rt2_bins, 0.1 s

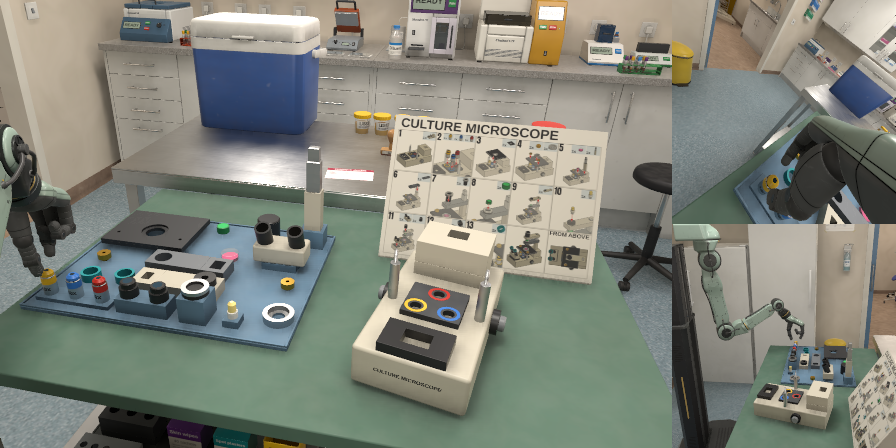R 557 116 88, 0 0 -100, 99 14 0, 25, tips 20 26 149, 20 86 150, 8 52 90, -13 49 80. Camera -233 -367 561, 89 -2 -45, -1 -100 3

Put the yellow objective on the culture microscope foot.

0 128 128 123 128 128 128 205 127 130 128 128 126 128 128 128 128 128 128 128
